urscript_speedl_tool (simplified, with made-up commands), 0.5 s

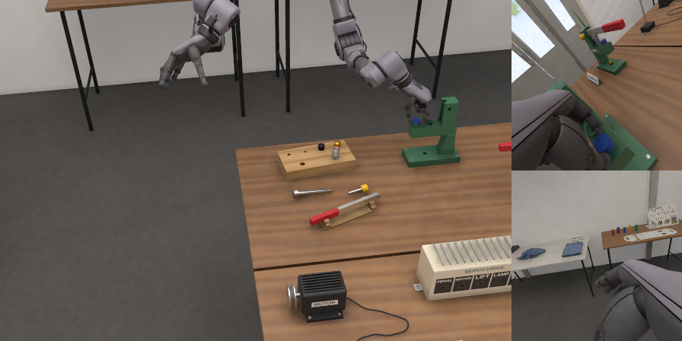R -229 833 1449, -6 71 -70, -98 9 17, 96, tips 15 -12 123, 26 105 124, 5 106 125, -16 106 122, -40 102 103. L 501 1157 1719, 0 100 -1, -99 0 15, 11, tips 14 -29 125, 22 -65 126, 5 -43 74, -11 -40 66, -27 -37 59. Base. Camera 1330, -2 62 78, 100 4 0

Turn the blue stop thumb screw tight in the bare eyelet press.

right: speedl(in_tool([0.000, 0.000, 0.000, 0.00, 0.00, 0.00]), a=5)
right: rq_move(0)
right: set_thumb([0.000, 0.000, 0.000])
right: set_index([0.000, 0.000, 0.000])
right: set_middle([0.000, 0.000, 0.000])
right: set_ring([0.000, 0.000, 0.000])
right: set_little([0.000, 0.000, 0.000])
left: speedl(in_tool([0.001, -0.006, -0.001, -0.01, -0.01, 1.19]), a=5)
left: rq_move(255)
left: set_thumb([0.004, -0.034, -0.013])
left: set_index([-0.003, 0.031, -0.014])
left: set_middle([0.000, 0.000, -0.006])
left: set_ring([0.000, 0.000, -0.005])
left: set_little([0.000, 0.000, -0.006])
set_base([0.000, 0.000, 0.000])
